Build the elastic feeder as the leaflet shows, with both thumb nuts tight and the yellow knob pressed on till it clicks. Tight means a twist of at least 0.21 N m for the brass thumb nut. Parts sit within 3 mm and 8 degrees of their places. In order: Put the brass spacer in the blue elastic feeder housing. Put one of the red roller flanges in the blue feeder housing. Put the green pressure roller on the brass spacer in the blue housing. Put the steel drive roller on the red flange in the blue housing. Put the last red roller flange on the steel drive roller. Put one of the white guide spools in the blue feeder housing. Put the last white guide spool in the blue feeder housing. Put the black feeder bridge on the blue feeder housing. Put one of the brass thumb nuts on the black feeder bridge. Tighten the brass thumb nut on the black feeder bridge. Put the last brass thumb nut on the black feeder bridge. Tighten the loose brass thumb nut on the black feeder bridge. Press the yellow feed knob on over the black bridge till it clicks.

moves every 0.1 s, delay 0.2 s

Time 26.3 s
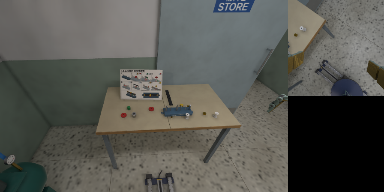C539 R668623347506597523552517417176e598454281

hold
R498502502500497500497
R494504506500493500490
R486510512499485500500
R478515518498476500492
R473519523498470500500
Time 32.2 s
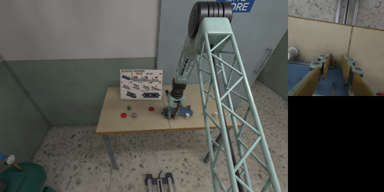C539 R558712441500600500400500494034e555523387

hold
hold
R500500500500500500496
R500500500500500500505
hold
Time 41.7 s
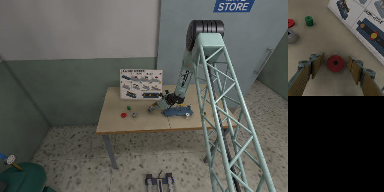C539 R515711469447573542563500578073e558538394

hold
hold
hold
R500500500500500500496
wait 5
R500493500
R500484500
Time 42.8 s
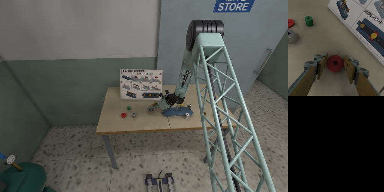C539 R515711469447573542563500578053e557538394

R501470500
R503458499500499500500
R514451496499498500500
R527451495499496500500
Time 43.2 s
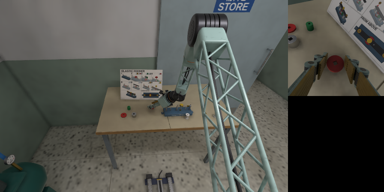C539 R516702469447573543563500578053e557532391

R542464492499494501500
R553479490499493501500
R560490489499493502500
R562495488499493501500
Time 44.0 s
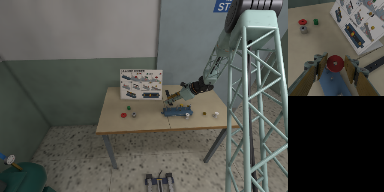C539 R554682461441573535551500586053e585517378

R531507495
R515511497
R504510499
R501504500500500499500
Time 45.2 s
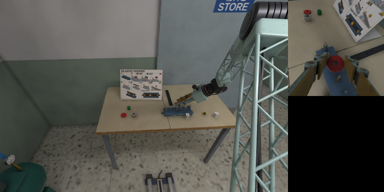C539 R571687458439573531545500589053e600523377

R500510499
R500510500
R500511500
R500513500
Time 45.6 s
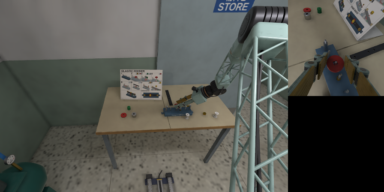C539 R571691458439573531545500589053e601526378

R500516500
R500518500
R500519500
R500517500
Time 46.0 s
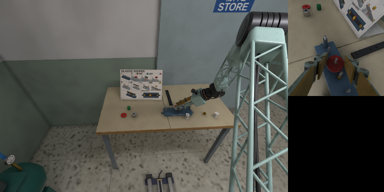C539 R571698458439573531545500589053e602532381

R500513500
R500509500
hold
hold
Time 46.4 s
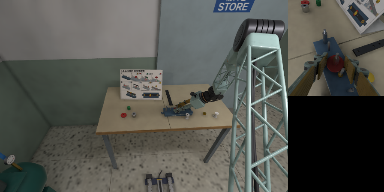C539 R571703458439573531545500589053e603536382

hold
R500501500500500500514
R500501500500500500511
hold
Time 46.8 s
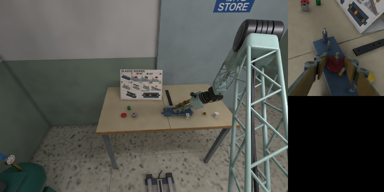C539 R571704458439573531545500589054e603536383

hold
R500499500
R500494500
R499486500
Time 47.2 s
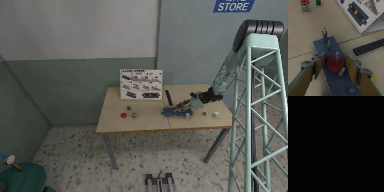C539 R571704458439573531545500589064e603536383

R498473500
R494463500
R481460502
R466465503499500500497
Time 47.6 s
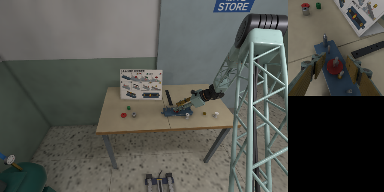C539 R570693458439573532546500589064e601528379

R452481505
R446495505500499501496
R442506505
R443508505
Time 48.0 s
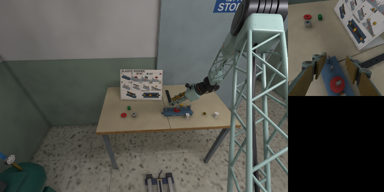C539 R555684459440574531546500589060e591519378

R443509505
R443510505500500501497
R443510505
R444508505501500500500
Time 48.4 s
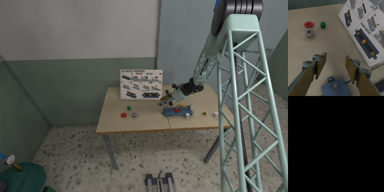C539 R528688462439573530545501589057e571521384

R444508505
R443508505501500500496
R443509505
R444509505
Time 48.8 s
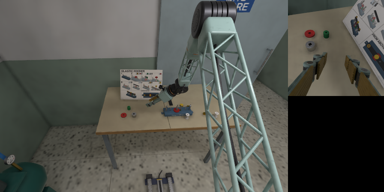C539 R508691464439573530545500589054e558523386

R444509505
R445509505
R449507505
R456506504501500501497
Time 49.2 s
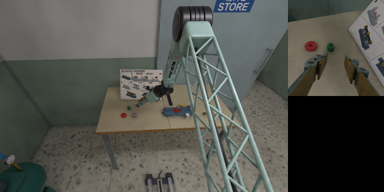C539 R484695466439573530545501589053e540526389

R469504503
R481503503
R493501502
R498500500
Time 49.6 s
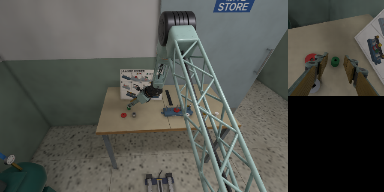C539 R467697467439573530545500590050e527530389

hold
hold
hold
hold
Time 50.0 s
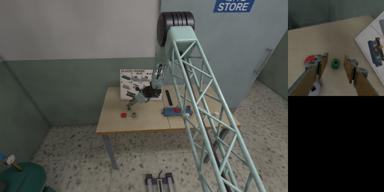C539 R466697468439573531545500589050e526531389

R499505502
R497511503
R495519504
R494522504
R494520504
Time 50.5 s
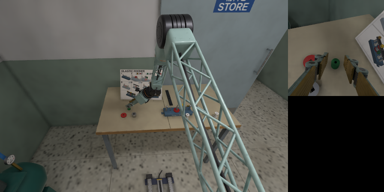C539 R465701468439573530545500590050e525533390

R495513503501501500500
R498506501
hold
hold
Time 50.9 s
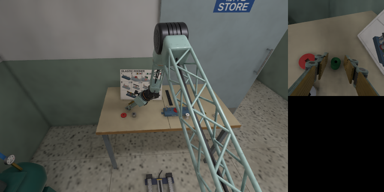C539 R463708470438573531545500589050e523540393

R500500500500500500475
hold
hold
hold
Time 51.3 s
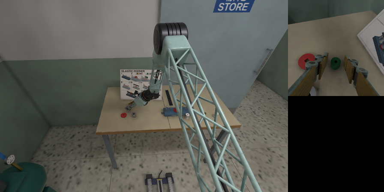C539 R463708470439573531545500589045e523540393

hold
hold
R500500500500500500496
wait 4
R501493500
R502486500
R510475499
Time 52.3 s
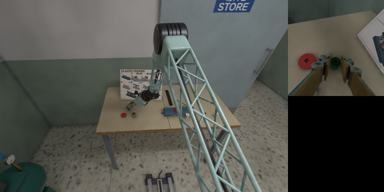C539 R463708470439573531545500589028e523540393

R519470498499498500500
R535471497499496500500
R548479495499495500500
R556486495499494501500
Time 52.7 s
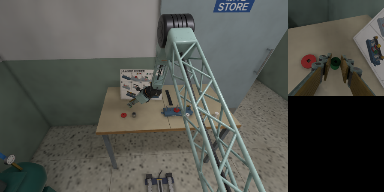C539 R469697470439573531545499590028e526532390

R558488494499494501500
R558489495499494500500
R558489495499494500500
R558489495499494500500
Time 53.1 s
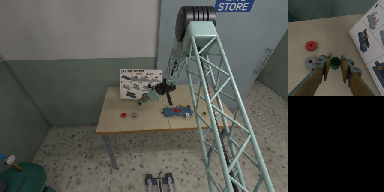C539 R491691467436572527538499592028e543526388

R558490495499495500500
R558490494499495500500
R558490495499495500500
R558490495499494500500
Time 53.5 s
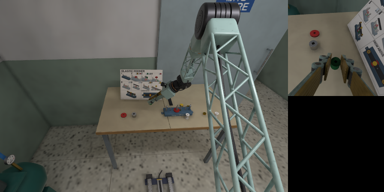C539 R519685465434572522531499595028e566523386

R558490495499494499500
R558489495499495500500
R558489495499495500500
R559490495499495500500
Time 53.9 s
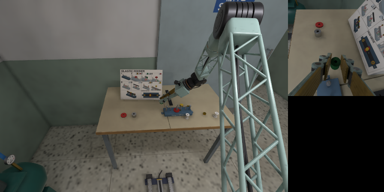C539 R542681462433572516523499597028e582523383

R558490494499494499500
R557492495500494500500
R554496495500495500500
R543510496499496500500
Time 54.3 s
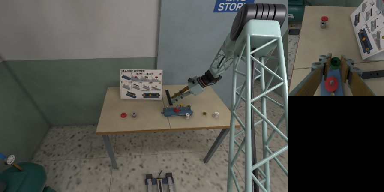C539 R564676460432573512517500599028e594524380

R530521497
R515525499
R506518500
R500510500501500499500
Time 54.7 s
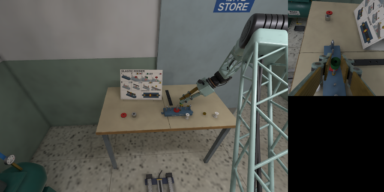C539 R580681458431572508512501599028e605531379

hold
hold
hold
R500501501
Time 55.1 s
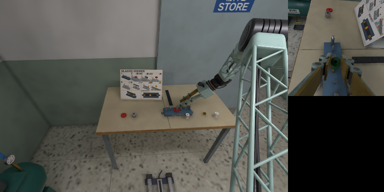C539 R580685459432572508512500599028e607535381

R500503501
R500506500
R500508500
R500510500
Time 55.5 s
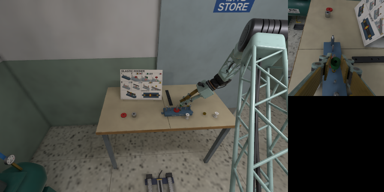C539 R580686459432573508512500599028e607535381

R500512500
R500515500
R500517500
R500517500
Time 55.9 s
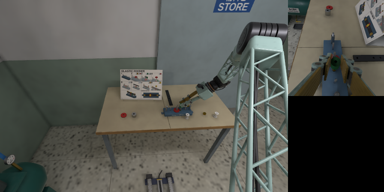C539 R580691459431572508512500599028e608540383

R500515500
R500512500
R500508500
R500503500
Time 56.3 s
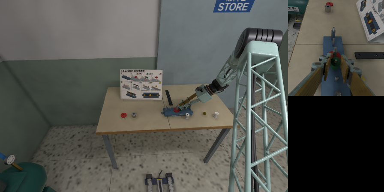C539 R580697459431572508512500599028e608544384

hold
hold
hold
R500500500500500500515
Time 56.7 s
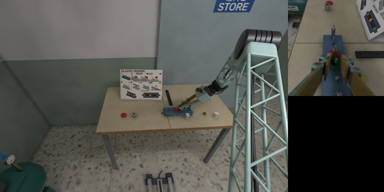C539 R580698459432572508512500599028e609545384

R500500500500500500511
hold
hold
R500497500
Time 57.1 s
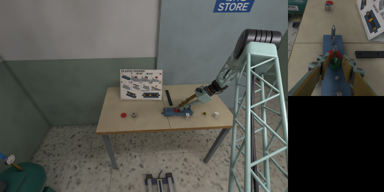C539 R580698459432573508512500599044e608545385

R500491500
R497479500
R492467499
R479465497500498500500
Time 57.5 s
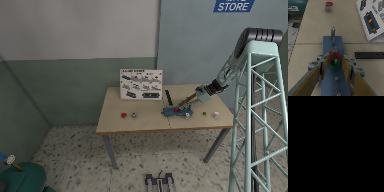C539 R580696459432572508512500599040e608543384

R462472496500497500503
R448487495499496500505
R442499494499495500500
R442507494499495500505
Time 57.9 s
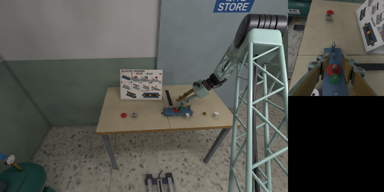C539 R569683458432573508510499599040e601532381

R442510494499496500500
R442511494500496500500
R443510494500496500500
R443510494500496501505
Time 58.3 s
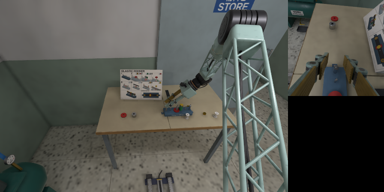C539 R544686455432574502504500600048e586529385

R442510494500496501500
R442511494500496500500
R442510494500496500500
R442509494500496500505
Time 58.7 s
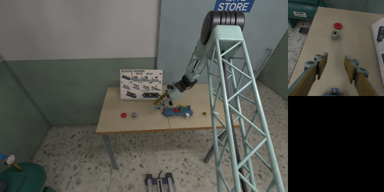C539 R520690453432574498498500600053e570530389

R442510494501497500500
R445509494501497500500
R451508495501497501500
R461506497500498501500
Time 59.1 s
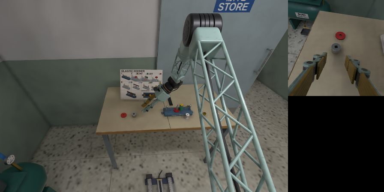C539 R495695450433574494492500600058e552532392

R474505498500499501500
R487502498501499501503
R496501499
hold
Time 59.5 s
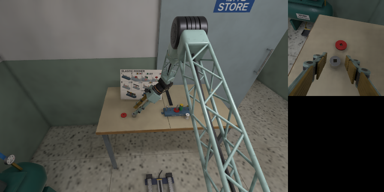C539 R481697449434574492489501599058e540535393

hold
hold
hold
R498504500
R496510499
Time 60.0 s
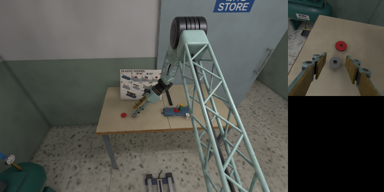C539 R480697449433574492488500599061e540535393

R493518499
R491521499
R492520499
R495514499500501500500
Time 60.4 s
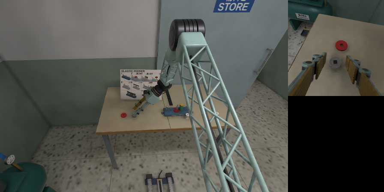C539 R478701449433574492488500599061e539538394

R499506500
R500502500
hold
R500500500500500500460
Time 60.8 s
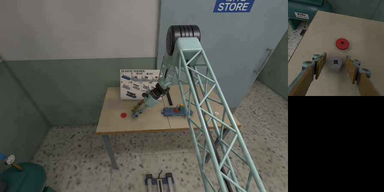C539 R476707448433574492489500599061e537543396

R500500500500500500460
R500500500500500500460
R500500500500500500460
R500500500500500500460
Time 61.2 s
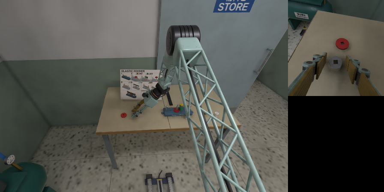C539 R476707448433574492489500599053e537543396

hold
hold
hold
R501494500
R502486500
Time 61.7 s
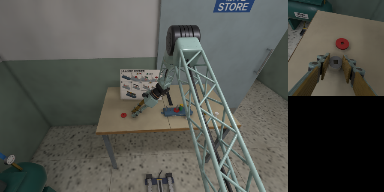C539 R476707448433574492489500599039e537543396

R509474501
R519467502500501499500
R535468504499502500500
R547475506499503500500
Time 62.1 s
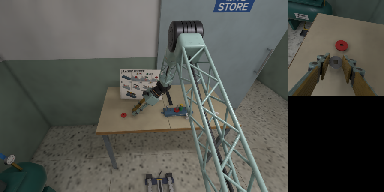C539 R479700448433574493490500599039e538538394

R555483506499503501500
R557485506499503501500
R556487506500503500500
R556487506500504500500
